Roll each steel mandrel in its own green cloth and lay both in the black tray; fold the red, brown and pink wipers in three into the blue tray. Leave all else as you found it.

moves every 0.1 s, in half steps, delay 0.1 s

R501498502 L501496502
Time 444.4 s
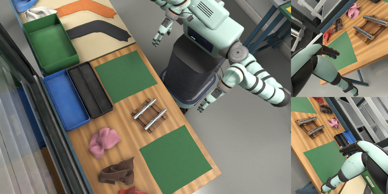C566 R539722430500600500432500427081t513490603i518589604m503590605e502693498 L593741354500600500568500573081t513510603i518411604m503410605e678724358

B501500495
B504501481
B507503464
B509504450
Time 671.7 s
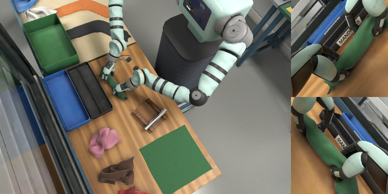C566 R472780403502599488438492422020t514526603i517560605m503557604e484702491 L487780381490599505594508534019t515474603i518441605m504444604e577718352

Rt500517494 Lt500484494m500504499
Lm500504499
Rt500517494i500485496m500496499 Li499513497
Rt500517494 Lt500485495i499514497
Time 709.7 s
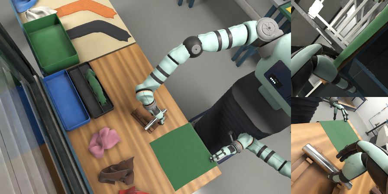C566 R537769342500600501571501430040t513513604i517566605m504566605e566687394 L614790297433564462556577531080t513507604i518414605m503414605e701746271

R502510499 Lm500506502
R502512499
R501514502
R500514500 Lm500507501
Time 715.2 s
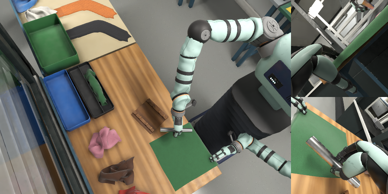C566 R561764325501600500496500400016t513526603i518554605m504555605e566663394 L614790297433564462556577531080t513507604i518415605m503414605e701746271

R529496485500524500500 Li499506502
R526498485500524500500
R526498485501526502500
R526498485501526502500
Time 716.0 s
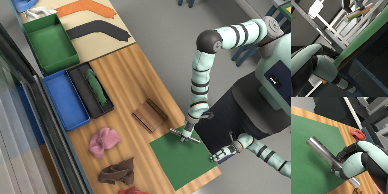C566 R572765318500600500458500409016t513526603i518554605m504555605e572659379 L614790297433564462555577531080t513507604i517414605m503415605e701746271

R525502487500524500500e504522484
R527500486500524500500e503520486
R527502486500526500500e507524480 Li500505500
R524502486500526500500t505527488i499480492m500490495e506524483 Li500505500
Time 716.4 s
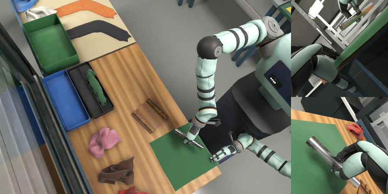C566 R577767315501600500441501419016t513526603i518554605m504555605e573663375 L614790297433563462555577531079t513507604i518415606m503415605e701746271

R525504487500524500500e503532486 Li500505500
R523504488498524501500e509524480 Li500504499m500503500
R523506488500524500500 Li500502499
R525508487500524500500 Li500502499
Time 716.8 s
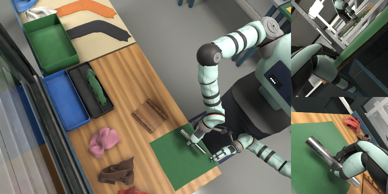C566 R582769312501600500426501432016t515526604i520553605m504554604e575669371 L614790297433564462555577531079t513507604i518415605m504415605e701746271

R523514488498524501500
R522516489498520501500 Li500502501
R518514492500516500500e511534484
R513510495500514500500e502532496
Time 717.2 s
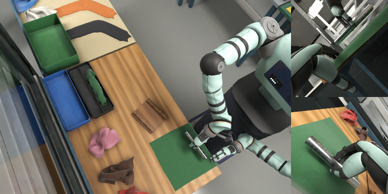C566 R587773309501600500416500446016t515525604i521553605m504554604e579674365 L615790297433564462556577531080t513507604i518414604m504414605e701746271

R511506498500510500500e502526499
Li500503501m499505501
hold
hold
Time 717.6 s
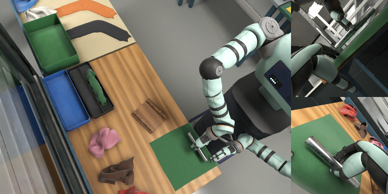C566 R589775308500600500412501453016t515525604i521553605m504554604e580679364 L614790297433564462556577531080t513507604i518414605m504414605e701746271

R501496502t503529487m500492497 Li500503501
Li500503502
R501498502
R501498502 Lm500506501
R501500502 Li500504501
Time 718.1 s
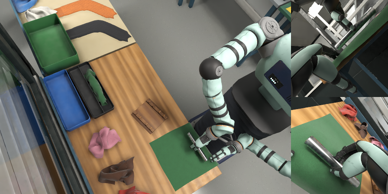C566 R589776308501600500412501453016t514526604i521553605m504555604e580680364 L615790297433564462556577531081t513507604i518413605m503414605e701746271

R501502502
R501504502 Li500504501
R501502502
R503502501 Li500505501
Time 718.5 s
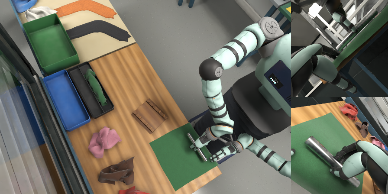C566 R589777308501600500412501453016t514526604i521553605m504555604e580681364 L614790297433564462556577531080t513507604i518414605m503414605e701746271

R503502501
R501502502498500501500t504528487i496480491 Lm500506501
R501502502
R501502502
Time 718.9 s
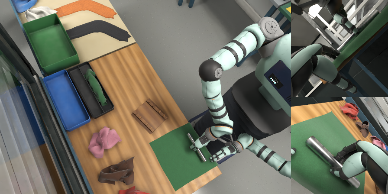C566 R589779308500600500412500453016t515526604i518554605m504554604e580683364 L614790297433564462556577531080t513507604i518414605m503414605e701746271

R501500502i500481492
R501498502
hold
Rt501528487i503482493 Lm500506501
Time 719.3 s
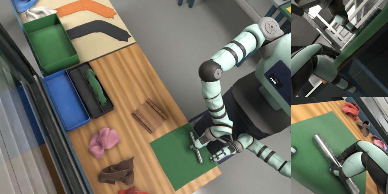C566 R589780308500600500412500453015t517526604i514554604m504553604e580684364 L614790297433564462556577531080t513507604i518414605m503414605e701746271

hold
hold
Rt500528487i500481492m500494498
Li499505501
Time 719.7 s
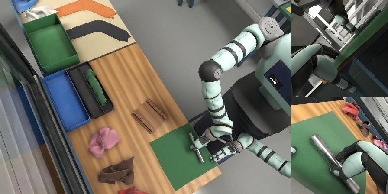C566 R589780308500600500412500453015t516526604i518554605m504553604e580684364 L614790297433564462556577531080t513507604i518414605m504414605e701746271

R498496501
hold
Li500506502m500507501
R501496502 Li500507502
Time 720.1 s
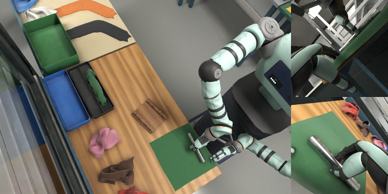C566 R589780308500600500412500453015t515526604i518554605m504554604e580684364 L614790297433564462556577531080t513507604i517415605m503414605e701746271

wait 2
R501498502t500518494i499488496m500496498
Rt500503499i500498499m500499499 Lm500506501
Rt500499500i500501500m500501500
Rt500499500i500501500m500501500
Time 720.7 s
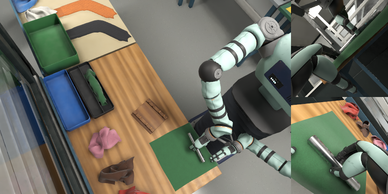C566 R589780308500600500412500453018t515525604i518555605m504555604e580684364 L615790297433564462555577531079t513507604i518415605m503414606e701746271

Rt500499500i500502500m500502500
Rt500499500i500501500
Rt500496500i500503500m500504500
Rt500497500m500502500 Lm500506500
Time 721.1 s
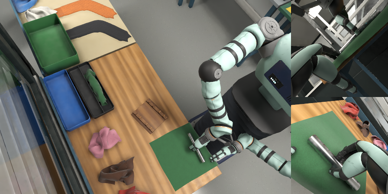C566 R589780308500600500412500453021t515523604i518557605m504557604e580684364 L615790297433564462555577531079t513507604i518415605m503414606e701746271

Rt499496500m500502500
hold
Rt498496500i500503500m499504500
Rm499503501
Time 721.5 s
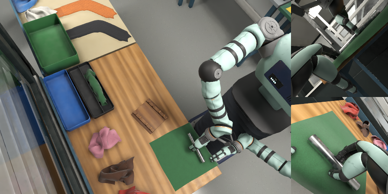C566 R589780308500600500412500453028t514519604i518559605m504559604e580684364 L614790297433564462555577531079t513507604i518415605m503415605e701746271

hold
hold
Rt500497500i500503500m500503500
R501494502 Lm500505501
R501488502t500496501i500504501m500504500
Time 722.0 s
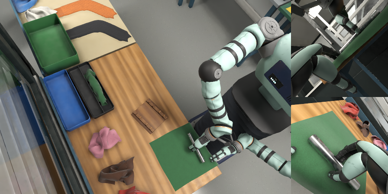C566 R589780308500600500412500453034t513516604i518563605m503563605e580684364 L614790297433564462555577531079t513507604i518415605m503415605e701746271

R501480502
R501474502t500496500i499504500m500504500 Lm500505500
R500472500
R500474500m500502500
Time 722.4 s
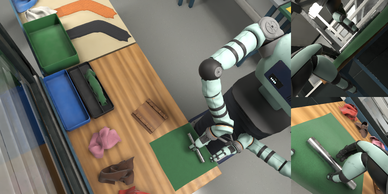C566 R589776308500600499412500453043t513512605i518567606m503567605e579681364 L615790297433564462555577531079t513507604i518415605m503415605e701746271

R501484502
hold
hold
R502492508499500503500m500501500 Lm500504501
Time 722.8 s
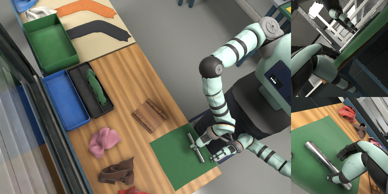C566 R589773308500600499412500453046t513510604i517569605m503569605e579679365 L615790297433564462555577531079t513507604i518415605m503415605e701746271

R505486516498500508500t500498500i500502500m500502500
R505482525494500513500m500502500e492496510
R507480531490498515500t500498500m500502500e487506517
R508480537490498518500t500497500i500503500m500503500e484520524
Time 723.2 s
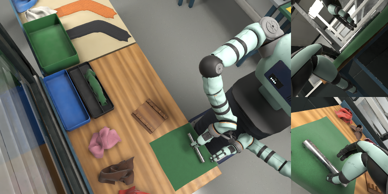C566 R589771311495600497412494453049t513509604i517570605m503570605e578678366 L615790297433564462555577531079t513507604i518415605m504414605e701746271

R509484539489500521500e482534529
R507492540490500522500t500496500i500504500m500504500e487548529
R509500539490500522500t500498500i500502500m500502500e487570540
R510506541487500522500t500496500i500504500m500504500e486598562
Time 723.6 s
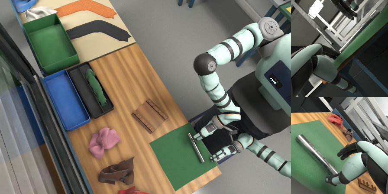C566 R591768319480597489415477453055t513506604i517574605m503573605e575684371 L615790297433564462555577531079t513507604i518415605m503415605e701746271

R508508542485500523500t500498500i500502500m500502500e493612574
R507510540487500524500t500495500i500504500m500504500e504606574
R506512538488500523500t500497500i500502500m500502500e515594568
R506514534487500522500t500496500i500503500m500503500e520580558
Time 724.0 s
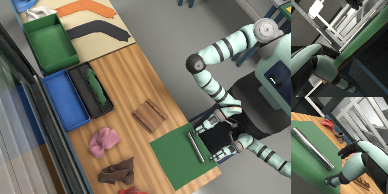C566 R592769327465591480420459455062t513502604i517577605m503577605e573705386 L615790297433564462555577531079t513507604i518415605m503415605e701746271

R506516529485500523500e523570551
R505518525487500524500t500497500i500503500m500503500e527562542
R504522523488502523500e529554534 Lm500504500
R504528519487500522500t500498500i500502500m500503500e532552530
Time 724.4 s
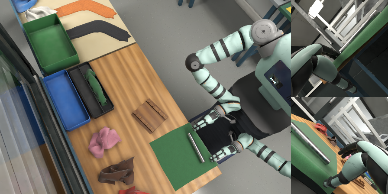C566 R593772333450582472428443460070t513498604i517581605m503580605e578720397 L615790297433564462555577531079t513507604i518415605m503415605e701746271

R505530516487500522500t500498500i500502500e534548526
R505532513488500519500e534544522
R505530509490498518500e531536517
R503524505494500513500e525526511 Lm500503501
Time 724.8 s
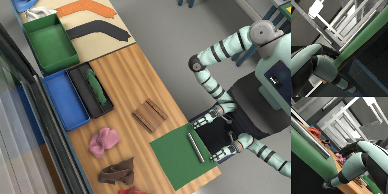C566 R593779336438570466438429466075t512495604i518583605m503583605e585731403 L615790297433564462555577531079t513507604i517415605m503415605e701746271

R502516503495500508500e518518508
R502508503
Li501507502
R500498500500500500500
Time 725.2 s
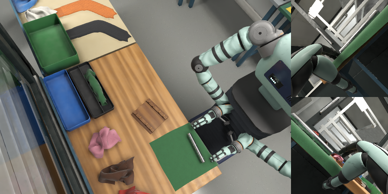C566 R593783337433564463444424469076t512495604i518584605m503583605e589735405 L615790297433564462555577531080t513507604i517415605m503414605e701746271

hold
Lm500504500
R498502501 L502500499t500498500i500502500m500501500
R492510502 L502494499t500492502i500504501m500503500
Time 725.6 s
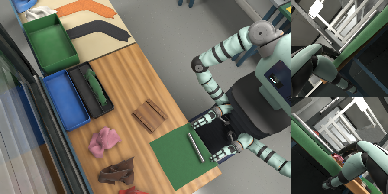C566 R593783337433564463444424469076t512495604i518584605m503583605e589735404 L615790297433564462555577531080t513507604i518414605m503414605e701746271

R488516500498498501500 L500490496t500486502i499507502m500505500
R487516498e503504501 L497488490t501480501i499512502m500507500
R489512497t500501500i500499500e505504504 L494488490t500502498i500502499m500503500
R489506497e504502502 L490492492t500508498
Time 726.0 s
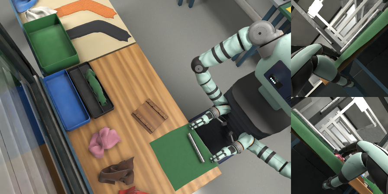C566 R591786336433564462444423469076t512495604i518584605m503583605e590736404 L614788296433564463556577532061t513493607i518420607m503419605e701745270

R490500494t500502500 L488494491t500509498i500499498m500501500
R490498494t500508501i500496501m500497500 L489494493t500501500i500498500
R489494493t500503500i500496500m500496500e498500504 L490494494t500493500i500503501m500504500
R490492494t500505501m500498500e500500507 L490494494t500499500i500501500m500501500
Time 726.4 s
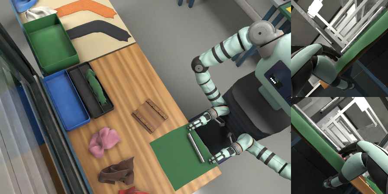C566 R588788335433564462444423469071t513498605i518582606m503582605e590735404 L612787294433564462556576532066t513499605i518420605m503421605e700744269

R491494496t500499500i500501500m500499500e499500505 L490494494t500496500i500505500m500501500
R491494496t500499500i501500500e499500503 L492494495t500500499i500499500m500502500
R493494497t500504500i500497500m500498500e500500504 L495494499t500498500i500504500m500505500
R499492498500500500500t500499500i500500499e501502506 L497494499i500503500
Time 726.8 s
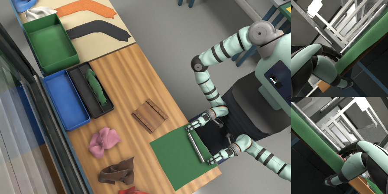C566 R585787334433564462444423469067t513501605i518580606m503580605e589736406 L609787293433565462556576532059t513495605i518423606m504423605e698744268

R500494500t500502500i500497500m500495500e501504506 L499494498t500497500i500502499m500504500
R500494500t500502500i500496500m500495500e502504508 Li500503500
R501494502t500502499i500495500m500495500e502502508 L500494500t500497500i500504500m500503500
R501494502t500502500i500496500m500495500e502502508 Lt500499500i500501500m500501500
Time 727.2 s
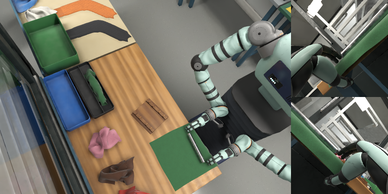C566 R585786333433564462444423469060t513503605i518576606m503575605e590736407 L609786292433565463556576532053t513493604i518426605m504428605e698743267

R501494502t500503500i500495500m500495500e503504510 L500496500t500494500i500503500m500502500
R501494502t500504500e503504510 L500494500t500497500i500503500m500503500
R501494502i500495500m500496500e504504507 Lt500497500i500505500m500504500
R501494502t500503500e504504507 L501494502i500501500m500501500
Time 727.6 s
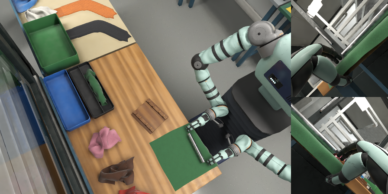C566 R585785333433564462444423469051t513506605i518570605m503570605e591737409 L608785292433565462556576532046t513489605i518430606m504431605e698743267

R503494501t500504500i500496500m500496500e505504509 L501494502t500494500i500503500m500501500
R503494501t500504500e505504509 L502494503t500487498i500506499m500503499
R504494502t500504500i500496500m500496500e506506510 L505492504t501486498i500507499
R505494504t500504500e506506510 L505492504t501482497i500508499m500504499
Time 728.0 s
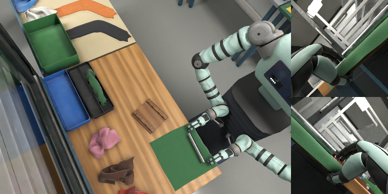C566 R585784333433564462444423469043t513510605i518566605m503566605e592738411 L608785292434565462556576532041t513488605i518434605m504433605e698743267

R505494504t500502500m500499500e505504509 L504492502500500500500t501486498i500505500m500504500
R505494504t500508499i500494499m500497499 L503494501t500494499i500500501
R505494504t500501500i500498500m500498500 L503494501t500495499i500499500m500503500
R505494504t500505500i500498500m500496500 L504494502i500501500
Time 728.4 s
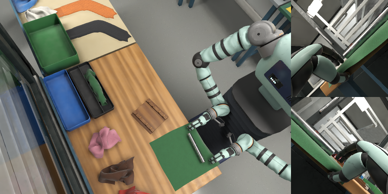C566 R586783334433564462444423469035t513515605i518561605m503563605e593739413 L610784293434565463557576532027t513479604i518441605m504438605e699743267

R507494503t500504500i500497500m500496500 L504494502m500502500
R507494503t500505500i500497500 L505494504t500496500
R507494503t500505500i500496500m500496500 L505494504t500496500i500501500m500502500
R505494504t500503500i500499500m500499500 L504494502i500501500
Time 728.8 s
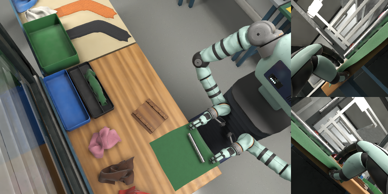C566 R587783334433564462444423469026t513520605i518558605m503558605e593739414 L610783293434565463556576532023t513477603i518442605m504441604e699743267

R504494502t500507498i500495499m500497499 L505494501t500496499i500503499m500502500
R504494502t500503500i500497500m500497500 L505494501m500502500
R505494501t500503500i500498500m500499500 L504494502t500496499i500503499m500502500
R504494502t500498501m500500501 L504494502t500496500i500502500m500502500
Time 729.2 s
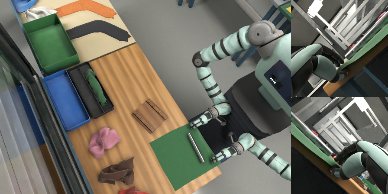C566 R588782335433564462444423469016t513526604i518554605m503555605e593739414 L611783294434565463556576532016t513472603i518444604m504443604e700743267

R504494502t500503500i500496500m500496500 L504494502t499503502i500500501m500502501
R504494502t500504500 L504494502t499502502i500500501m500503501
R504494502i500496500m500495500 L504494502t500500501i500502501m500504500
Rm500498500 Lt500497501i500503501m500505500
